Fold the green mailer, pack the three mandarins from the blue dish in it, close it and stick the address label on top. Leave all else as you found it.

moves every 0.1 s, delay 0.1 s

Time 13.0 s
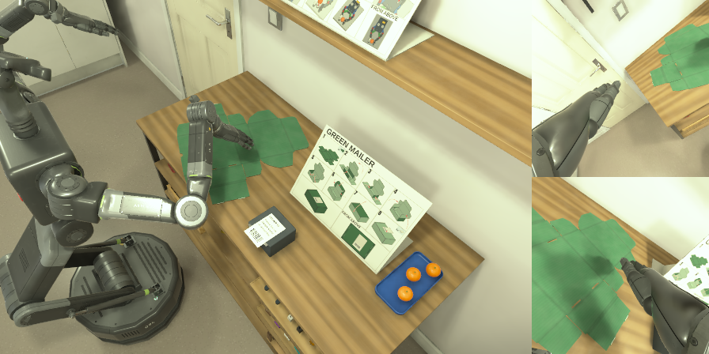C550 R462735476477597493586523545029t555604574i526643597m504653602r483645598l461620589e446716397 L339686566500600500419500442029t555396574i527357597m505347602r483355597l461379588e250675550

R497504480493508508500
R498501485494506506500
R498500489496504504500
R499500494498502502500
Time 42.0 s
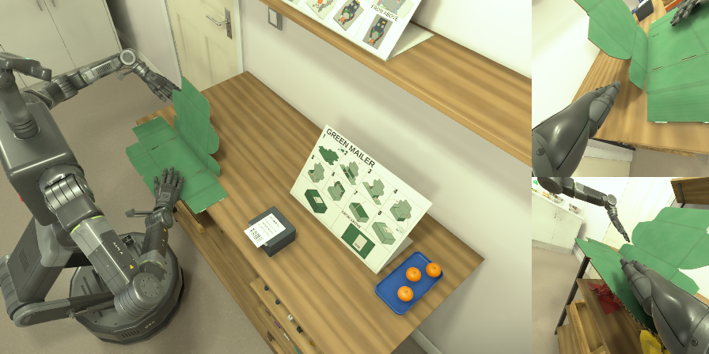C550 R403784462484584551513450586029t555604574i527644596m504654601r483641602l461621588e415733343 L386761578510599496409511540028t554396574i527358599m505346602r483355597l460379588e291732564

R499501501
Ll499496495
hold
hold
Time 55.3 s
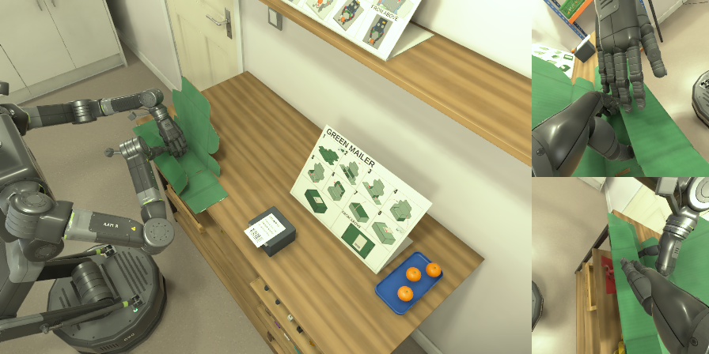C550 R394765479508599489503511599027t555604574i527644596m501650605r482640603l461625582e416739392 L404771512501600499440501580073t515498624i521410625m505410625r488409621l472407608e318739536

R487499490507503504500m501502499l500498502
R483502487510503504500m503506495l499498503
R480506486512502504500m504506495r500497502l499497503
R478508486513502504500m503504496r500502498l500498503
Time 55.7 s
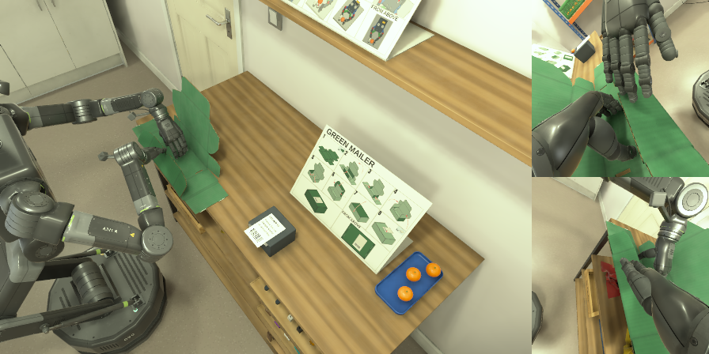C550 R388764476504600499506501600027t555604574i527644596m502649606r479636606l460625582e415742385 L405771512501600500440501580073t516498624i521410625m505411625r488409621l472407608e318739536

R478510486513502504500r501503497
R480508486513501504500r501504497
R487496485510501503500r502506495
R496482483506500502500r502506494
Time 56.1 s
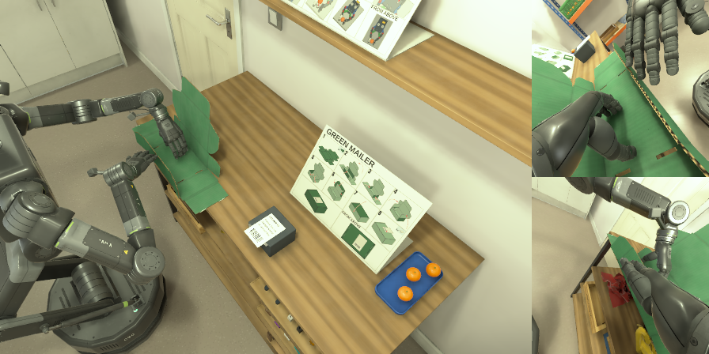C550 R380767471499598518508482598029t555604574i527644596m505653602r480639603l460623585e408748370 L405771511501600500440501580073t516499624i521410625m505411625r488409621l472407608e318739536

R509473480
R520473477499499500500
R532480475497498499500
R539488474497497499500
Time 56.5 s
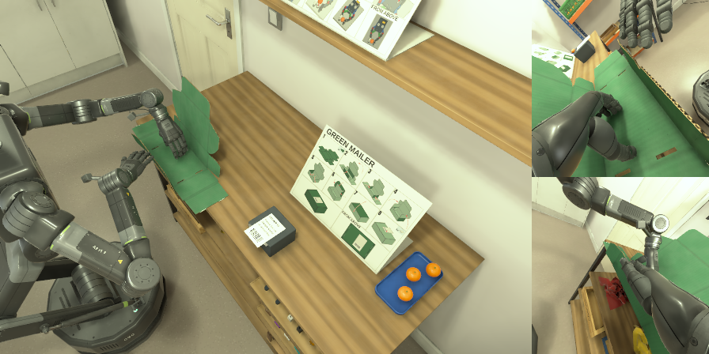C550 R382757463498597523508477597029t555604574i527644596m505653602r482644598l460623585e410741359 L405771511501600500440501580073t515499624i521410625m505411625r488409621l472407608e318739536

R544492473496497499500
R544493473496498499500
R545493473496498499500
R543493474497497499500
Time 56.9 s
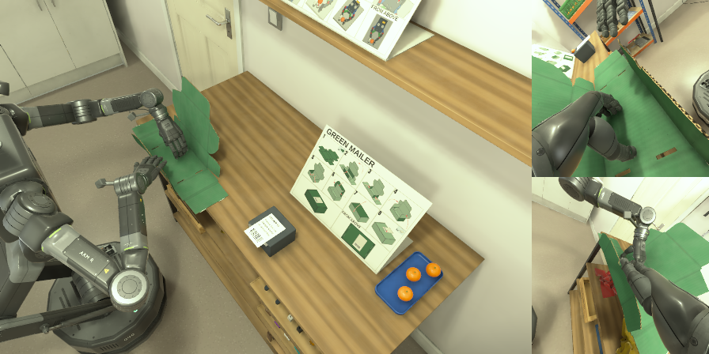C550 R401753450499598518504482598029t555604574i527644596m505653602r482645597l460623585e409721340 L405771511501600500440501580073t515499624i521411625m505411625r488409621l472407608e317739536

R535494479497498499500
R526496485498499499500
R514498492
R506500498499499500500
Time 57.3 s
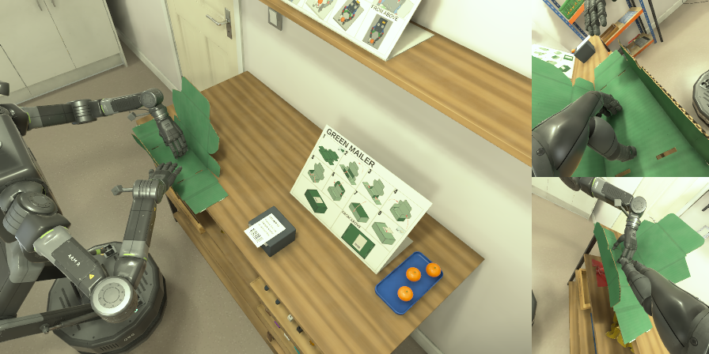C550 R414751441500599515501485599029t555604574i527644596m505653602r482645597l460623585e406714334 L405771511501600500440501580073t515499624i521411625m505411625r488409621l472407608e317739536

hold
R500500502
hold
hold
hold
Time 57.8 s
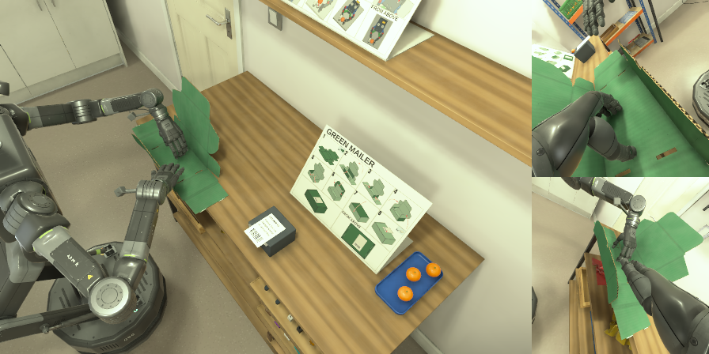C550 R414751441500599514500486599029t555604574i527644596m505653602r482645597l460623585e407715334 L405771511501600500440501580073t515499624i521411625m505411625r488409621l472407608e317739536

R500501502
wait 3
L498502502t500499500i500498500m499497500r500499500l500499500
L497491502t500505501i500492501m499491501r500493501l500495498
L496477501500496501500t500512500i500486500m500486501r500490501l500490495e497489508
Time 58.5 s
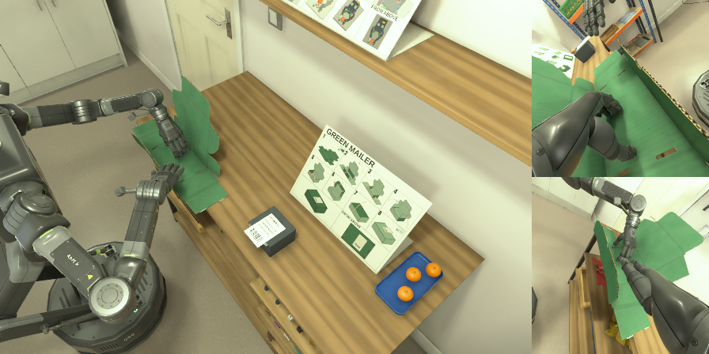C550 R414751441500599514500486599029t555604574i527644596m505653602r482645597l460623585e407715334 L404771511501600500440501580073t515498624i521410625m504410625r488409621l472407608e317739536

L494466501500492500500t500513498i500487498m500486500r500487500l500490495
L489467499500486500500t500508498r500491499l500493496
L487475498500483500500t500504499
L487480498500481500500
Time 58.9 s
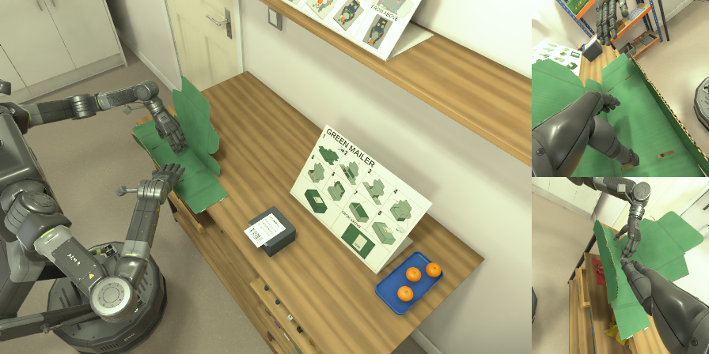C550 R414751441500599514500486599029t555604574i527644596m505653602r482645597l460623585e407715334 L402760511500600500430500571096t515511623i521395624m504394625r488394622l472398604e313735540

L488481498500480500500
L489481497500480500500
L489482496500481500500
L490484495500481499500
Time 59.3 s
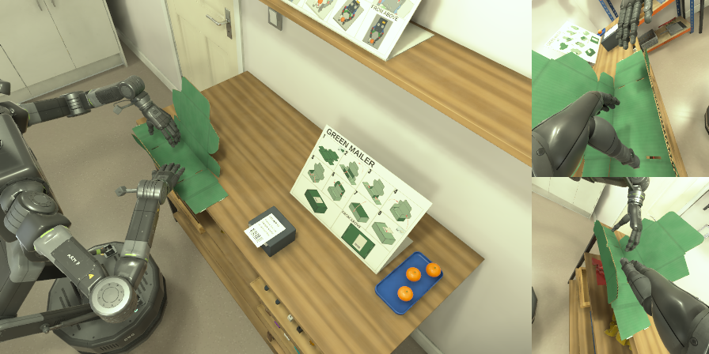C550 R414751441500599514500486599029t555604574i527644596m505653602r482645597l460623585e407715334 L398753511500600500415500552096t515512623i521394624m504394625r488394621l473399604e309735542

L491487494500481499500
L492491493500480499500
L493495491500481498500
L494498489500481498500
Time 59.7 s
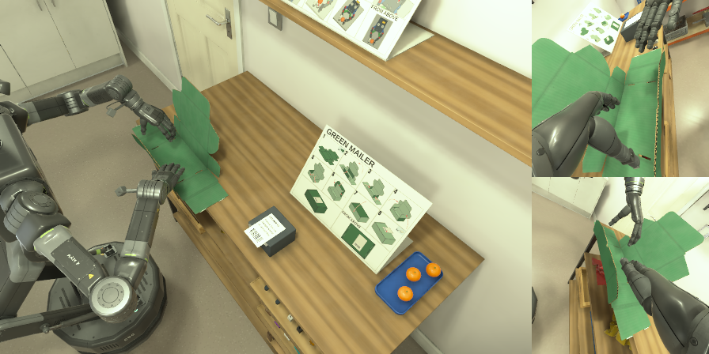C550 R414751441500599514500486599029t555604574i527644596m505653602r482645597l460623585e407715334 L395748508501600500404501527096t515512623i521394624m504394625r488394621l473399604e307735544

L494499488500481498500
L495500488500480498500
L496500489500481498500
L498500489500481497500
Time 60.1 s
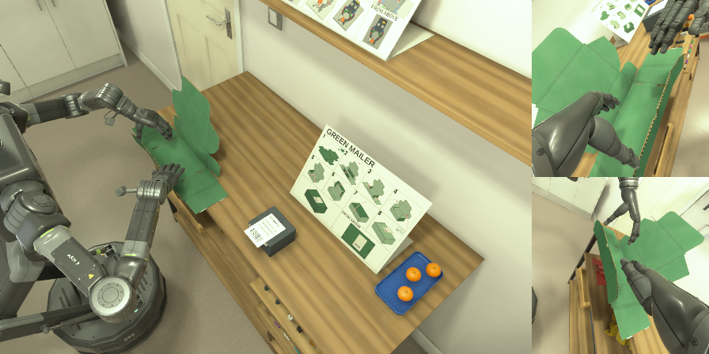C550 R414751441500599514500486599029t555604574i527644596m505653602r482645597l460623585e407715334 L393747504504600501400504499096t515512623i521394624m504394625r488394621l473399604e308737542

R500500501 L498500489500481497500
R509502502500500501500 L498502489500482497500
R521506503500499502500 L499507491501483497500
R536511505500498502500 L500518494501487496500
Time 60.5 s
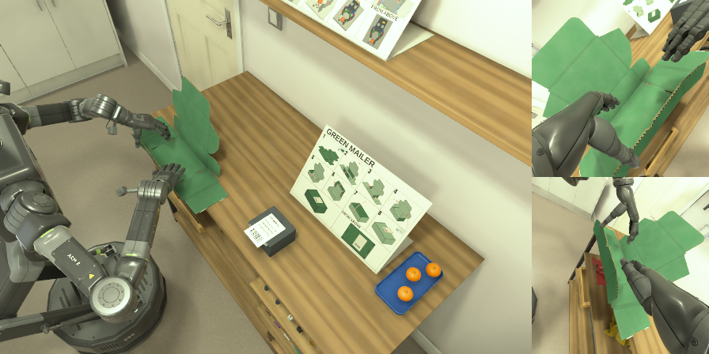C550 R416752441499599514500486599029t555604574i527644596m505653602r482645597l460623585e407715335 L392748499508600502404508473096t515512623i521394624m504394625r488394621l473399604e313740538

R546515507501497503500 L500530496502492495500
R551516508501497504500e512517524 L499540499502496495500e480519496
R552516508501497504500e513516529 L500544501502498495500e477518498
R552516507500497503500 L501538503502500496500
